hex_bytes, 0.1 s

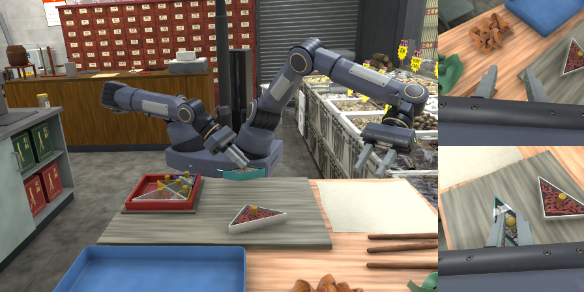R 52 396 936, 67 67 -33, -44 0 -90, 15. L 334 338 722, -62 59 -51, -64 0 77, 40. Camera 538, -2 34 94, 100 5 0

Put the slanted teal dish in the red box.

73D81671F7A1806848FFF800800800800800800A1E
